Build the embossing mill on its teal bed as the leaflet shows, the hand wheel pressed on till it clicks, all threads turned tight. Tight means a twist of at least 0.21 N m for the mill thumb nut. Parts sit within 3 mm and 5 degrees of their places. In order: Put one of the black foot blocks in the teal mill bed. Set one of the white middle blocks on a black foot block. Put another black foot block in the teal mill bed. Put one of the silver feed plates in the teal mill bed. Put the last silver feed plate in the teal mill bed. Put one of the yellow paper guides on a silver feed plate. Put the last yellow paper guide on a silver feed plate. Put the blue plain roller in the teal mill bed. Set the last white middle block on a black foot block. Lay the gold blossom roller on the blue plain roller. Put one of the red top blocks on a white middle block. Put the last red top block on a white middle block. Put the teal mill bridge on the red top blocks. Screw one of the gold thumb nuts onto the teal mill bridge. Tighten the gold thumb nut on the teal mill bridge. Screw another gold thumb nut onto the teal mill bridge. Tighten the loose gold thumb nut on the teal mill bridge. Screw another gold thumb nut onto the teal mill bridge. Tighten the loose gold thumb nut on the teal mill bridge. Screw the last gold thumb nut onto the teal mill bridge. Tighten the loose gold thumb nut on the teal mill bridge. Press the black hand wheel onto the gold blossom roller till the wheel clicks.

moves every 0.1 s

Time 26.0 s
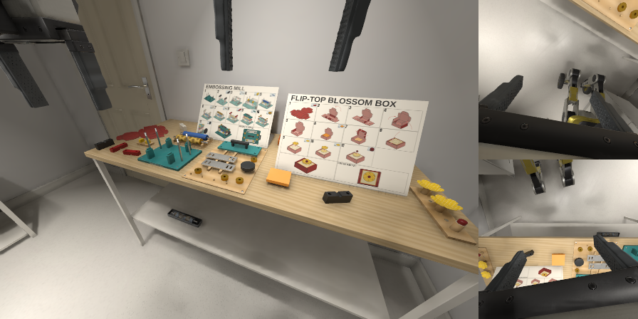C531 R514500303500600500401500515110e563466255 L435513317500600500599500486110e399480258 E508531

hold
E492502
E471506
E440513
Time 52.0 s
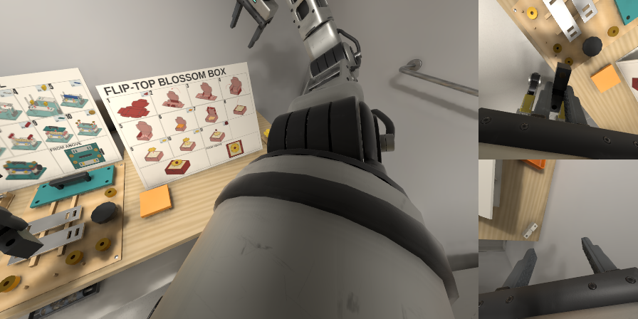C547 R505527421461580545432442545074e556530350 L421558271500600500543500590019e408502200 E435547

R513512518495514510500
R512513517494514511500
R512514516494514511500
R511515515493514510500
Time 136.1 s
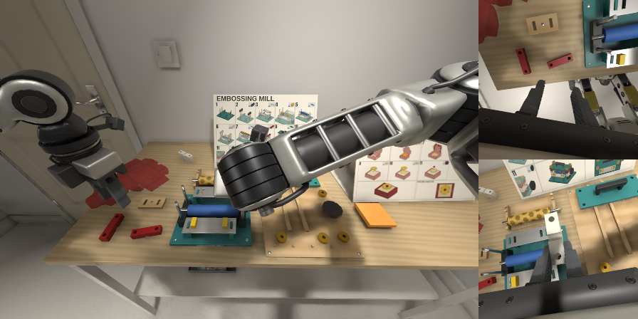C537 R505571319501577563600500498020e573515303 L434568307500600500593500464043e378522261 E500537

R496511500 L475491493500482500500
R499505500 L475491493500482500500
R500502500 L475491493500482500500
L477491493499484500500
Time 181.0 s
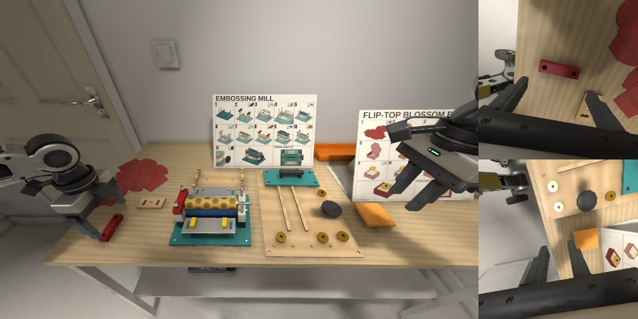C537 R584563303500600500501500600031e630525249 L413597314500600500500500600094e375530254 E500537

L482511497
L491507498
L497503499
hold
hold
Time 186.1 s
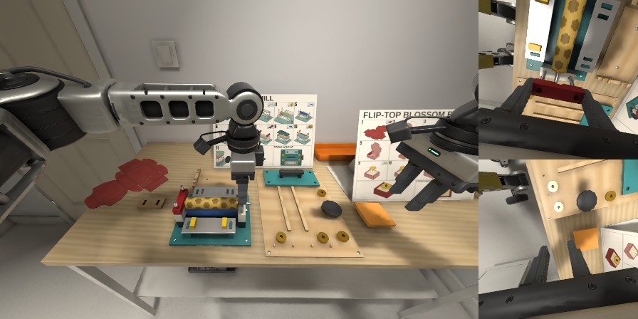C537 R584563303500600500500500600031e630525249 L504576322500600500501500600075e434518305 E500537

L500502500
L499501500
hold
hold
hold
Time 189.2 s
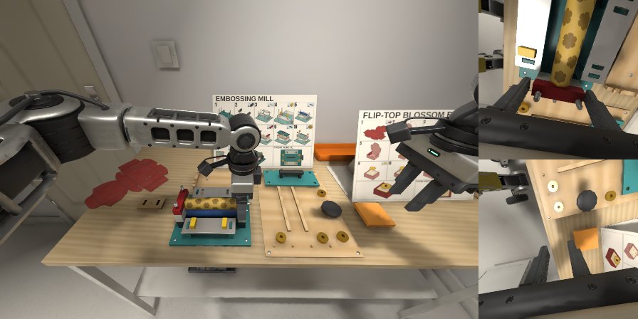C537 R584563303500600500501500600031e630525249 L504590322500600500501500600087e434524306 E500537

R500500500500500500503 L500487500
L499474499500501500500
L491469497500505500500
R499501502 L482472496500510500500
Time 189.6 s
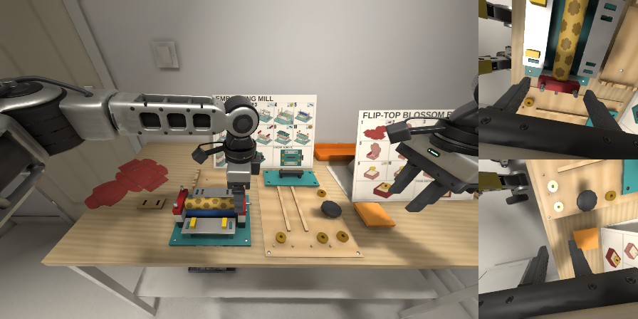C537 R584563303500600500501500600034e630525249 L501580321500600500506500600087e432520305 E500537

R493504511 L473480494500514500500e476488492
R487509522 L468487493500516501500
R482513532 L466491492500517500500
R479515538 L466492492499518500500
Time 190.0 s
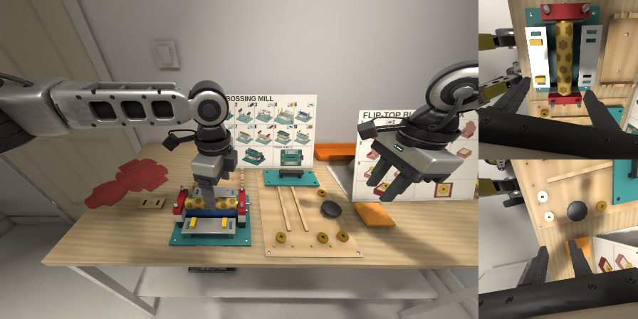C537 R578567313500600500500500600034e627524258 L488574318500600501530499595087e420517300 E500537

R477516542 L465493492499518501500
R476518544 L466494492500518501500
R475519544 L466494492500518500500
R475519544501501500500e471499538 L466494492500518500500
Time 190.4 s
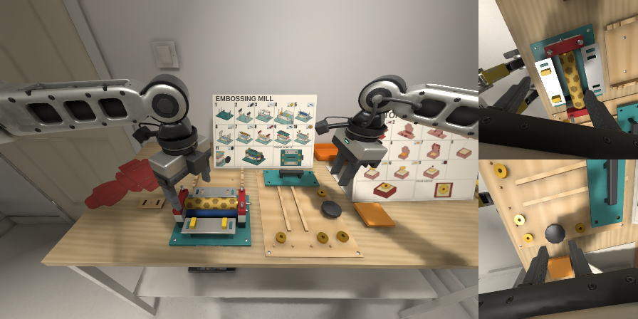C537 R568575332500600499501501600034e617523276 L473571315500600501554499584087e406518293 E500537

R475518545 L466494492499518500500e471500478
R476517544 L466494492499518501500
R478518541 L465494492500518501500
R480518538 L466495492500518500500
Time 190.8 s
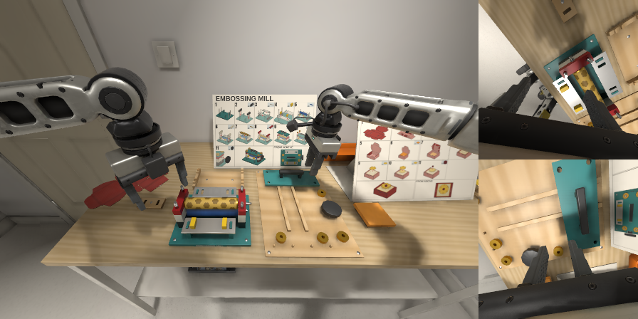C537 R558583350500600500502500600034e603524291 L458569311500600501575500566087e393519283 E500537

R482516533 L466495492500518500500
R484514528 L466495492500518500500
R488513523 L465495492499517501500
R491511517 L466495492499518501500
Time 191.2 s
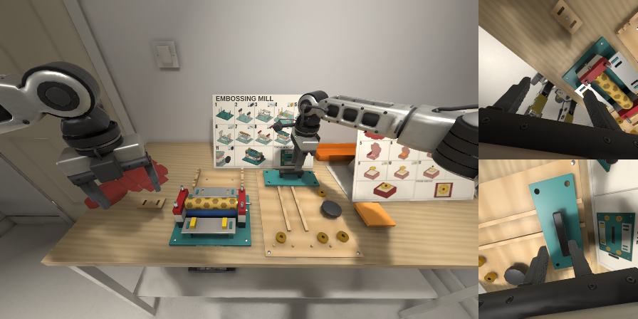C537 R552589361500600500501500600034e590528299 L443566308500600500590500544087e384521271 E500537

R495507509 L466495492500518500500
L466495492500518500500
L466496491500518501500
L466496492500518501500
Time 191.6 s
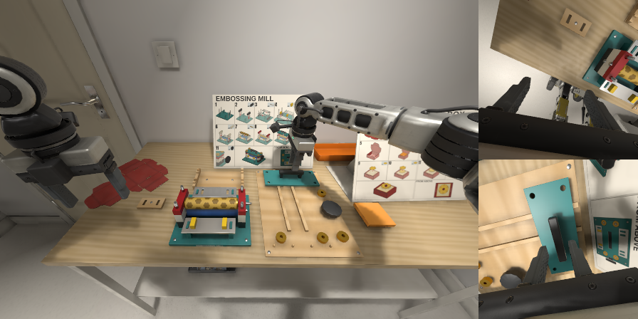C537 R551590362500600500501500600034e588529300 L428564304500600500598500518087e377525258 E500537

L467496492500517500500
L470496493499516500500
L482498496499510501500
L494499499500503501500
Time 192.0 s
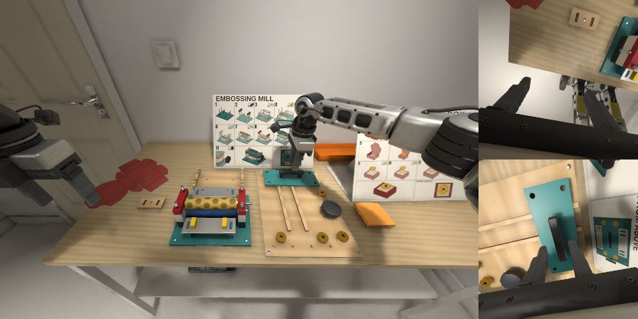C537 R551590362500600500501500600034e588529300 L418563302500600500600500500087e374527248 E500537

hold
L500500500
R500501500
R500507500
R500514500
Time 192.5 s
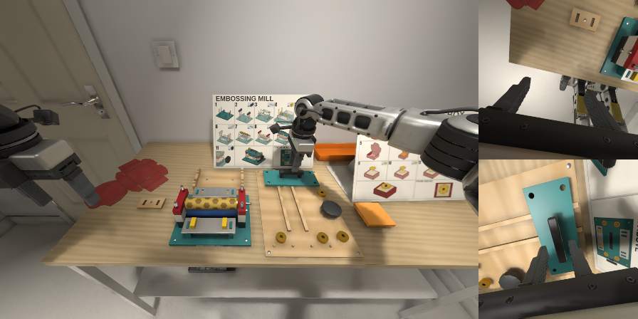C537 R551592362500600500501500600034e588530300 L418563302500600500600500500087e374527248 E500537

R500518500
R500518500
R499516500
R499513500
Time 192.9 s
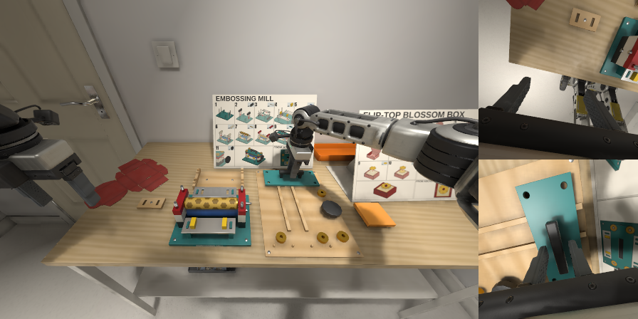C537 R551599362500600500501500600034e587533301 L418563302500600500600500500087e374527248 E500537

R500507500
hold
hold
hold
R500500500499501500466
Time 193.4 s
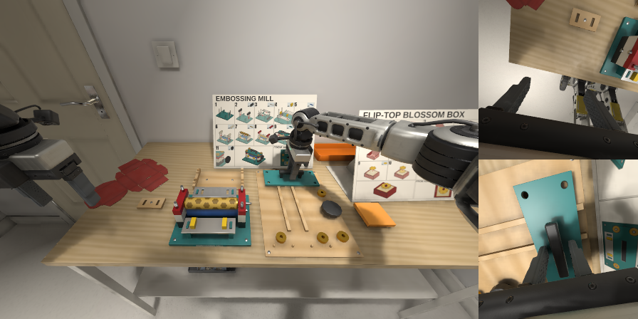C537 R551601362500600500502500600034e587534301 L418563302500600500600500500087e374527248 E500537

hold
R499500500500500500500
hold
hold
hold
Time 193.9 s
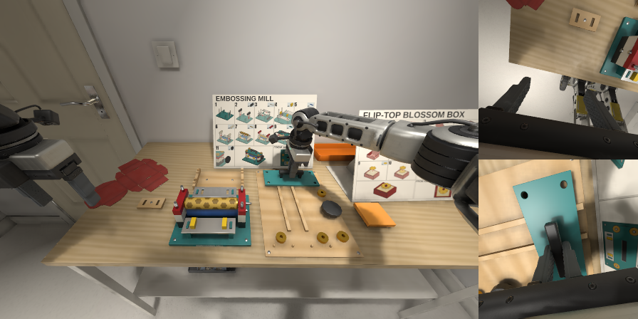C537 R551601362500600500502500600016e587534301 L418563302500600500600500500087e374527248 E500537

R499486500
R497473498
R488462494
R479461487
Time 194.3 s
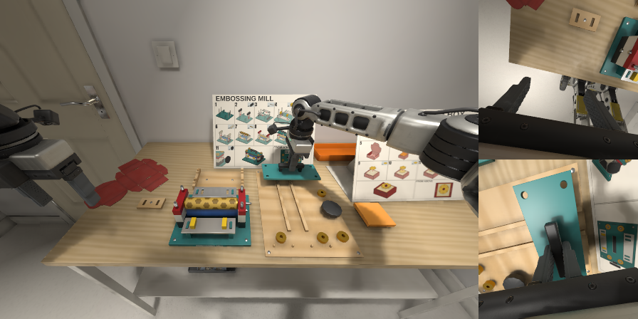C537 R547589360500600500502500600016e587530300 L418563302500600500600500500087e374527248 E500537

R469464482
R463470478
R459475476
R457479475
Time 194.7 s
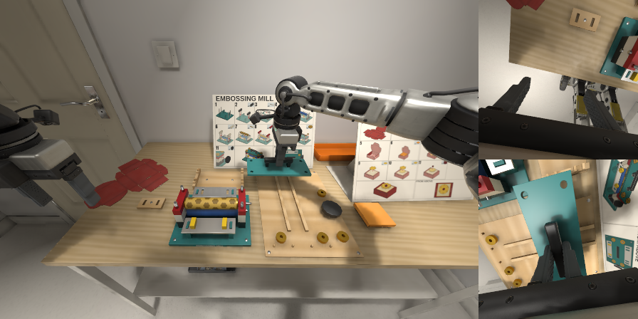C537 R532577351500600500502500600016e585523301 L418563302500600500600500500087e374527248 E500537

R456483474
R456485474
R456487474
R455489473e473488505
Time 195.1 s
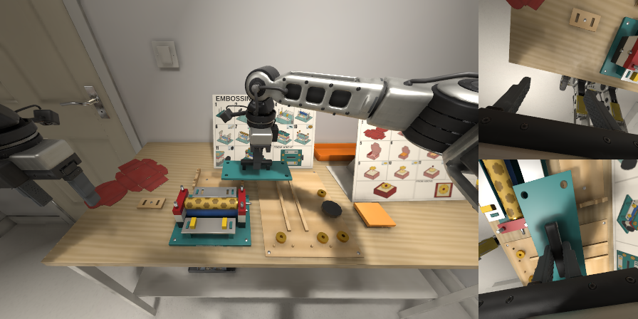C537 R512572340500600500502500600016e576520303 L418563302500600500600500500087e374527248 E500537

R455491473
R456492474500499500500
R458494475
R462495478
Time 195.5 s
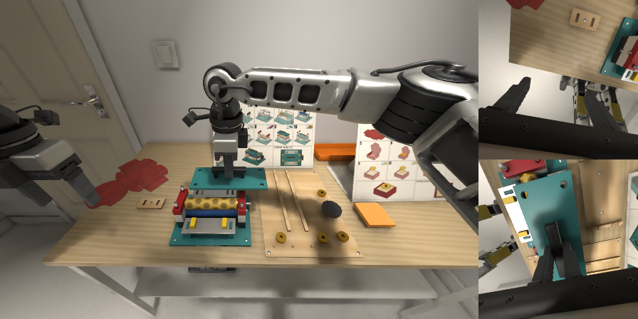C537 R494569329501600500501500600016e563516305 L418563302500600500600500500087e374527248 E500537

R468497481
R473500484
R481505489
R489509494
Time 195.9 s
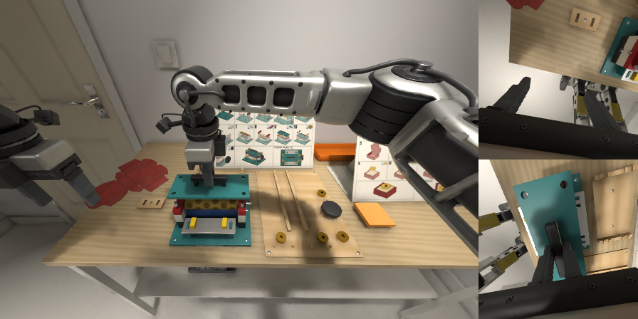C537 R484570323501600500501500600016e554516305 L418563302500600500600500500087e374527248 E500537

R496508498
R499504499
R500502499
hold
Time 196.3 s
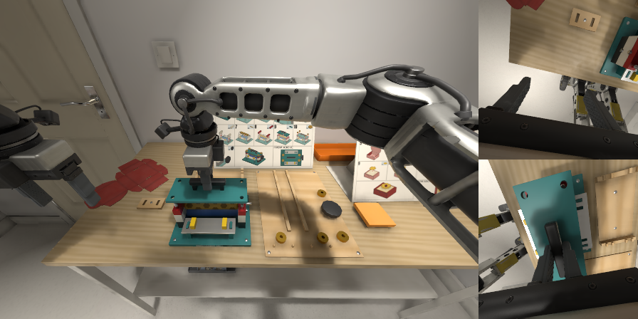C537 R483573322500600500501500600016e553517305 L418563302500600500600500500087e374527248 E500537

hold
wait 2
R500500500
R501502500
R501504500
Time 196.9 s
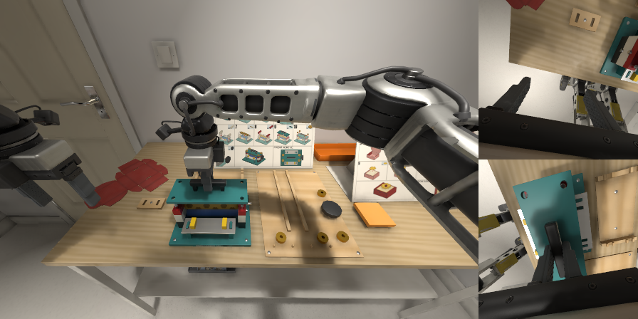C537 R483574322500600500501500600016e553518305 L418563302500600500600500500087e374527248 E500537

R501504500
R500504500
R500504500
R500504499
